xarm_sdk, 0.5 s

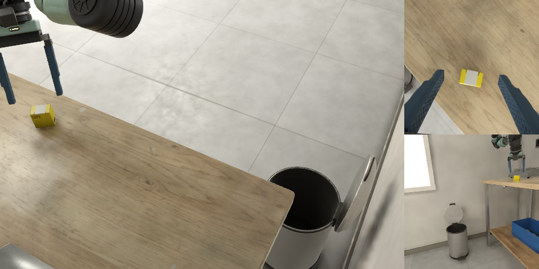R 22 -225 960, 34 -37 -86, -73 -68 0, 80. Camera 611 -604 1558, -32 56 -77, 88 47 -1
arm.set_servo_cartesian([21.8, -225.0, 959.8, -179.9, -30.2, -47.3])
arm.set_gripper_position(850)

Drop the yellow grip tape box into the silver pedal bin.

arm.set_servo_cartesian([25.6, -232.0, 915.4, -179.8, -30.4, -52.6])
